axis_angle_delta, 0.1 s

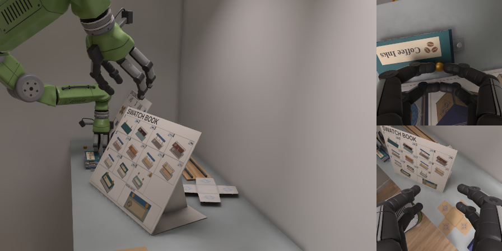R 553 -200 400, 33 52 -79, 84 -54 0, 63, tips 18 -40 147, 18 40 147, -18 40 147, -18 -40 147. L 400 481 33, -1 1 -100, -3 100 1, 10, tips 19 13 130, 18 -13 130, -18 -5 129, -18 7 130. Base. Camera 604 -985 496, 10 97 -22, 99 -9 6

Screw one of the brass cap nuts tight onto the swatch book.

right position: 0.0 0.0 0.0; gripper: 6.4; thumb: 0.0 0.0 0.0; index: 0.0 0.1 0.0; middle: 0.0 0.0 0.0; ring: 0.0 0.1 0.0
left position: 0.0 -0.1 -0.2; rotation: -0.31 -0.29 -0.90 1.1; gripper: 0.0; thumb: 0.0 -0.5 -0.3; index: 0.0 0.8 -0.4; middle: 0.0 0.8 -0.5; ring: 0.0 -0.8 -0.5
base: 0.0 0.0 0.0
